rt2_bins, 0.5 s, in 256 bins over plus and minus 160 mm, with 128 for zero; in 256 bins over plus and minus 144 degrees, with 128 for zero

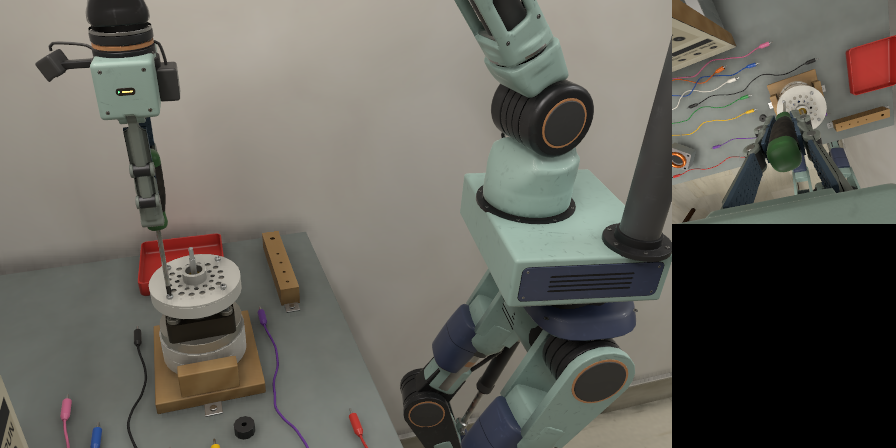R 560 155 296, 0 1 -100, 14 -99 -1, 26. Base. Camera 385 810 642, -6 -86 -51, -100 7 0

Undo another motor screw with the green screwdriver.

0 128 126 128 128 128 75 255 128 128 128
